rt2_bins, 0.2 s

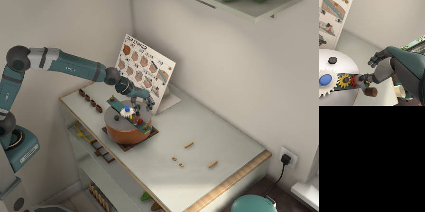R 425 -489 214, 1 -2 -100, 58 -81 2, 32, tips 15 24 125, 24 70 125, 7 70 126. Base. Camera -647 -1158 1270, 68 37 -64, 45 -89 -4

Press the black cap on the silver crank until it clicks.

0 128 128 120 128 128 128 172 128 128 128 128 128 128 128 128 128 128 128 128
